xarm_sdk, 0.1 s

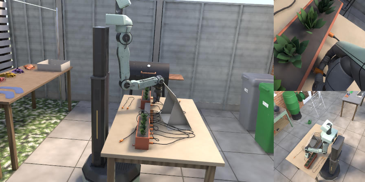R 376 170 24, -10 -42 -90, 4 91 -42, 2, tips 22 40 128, 25 67 131, 8 54 75, -13 52 68. Base. Camera 342 -1944 803, -6 95 -30, 100 8 5
arm.set_servo_cartesian([375.9, 169.8, 24.5, -154.9, -4.1, 175.6])
arm.set_gripper_position(13)
arm.move_thumb(22.2, 39.7, 127.8)
arm.move_index(24.5, 67.5, 130.7)
arm.move_middle(7.9, 53.6, 75.3)
arm.move_ring(-13.3, 51.7, 67.9)
base.move(0.0, 0.0, 0.0)

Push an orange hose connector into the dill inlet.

arm.set_servo_cartesian([371.5, 169.8, 24.5, -154.9, -4.2, 175.6])
arm.set_gripper_position(2)
arm.move_thumb(23.6, 47.9, 124.3)
arm.move_index(25.9, 59.5, 126.8)
arm.move_ring(-13.3, 51.8, 67.9)
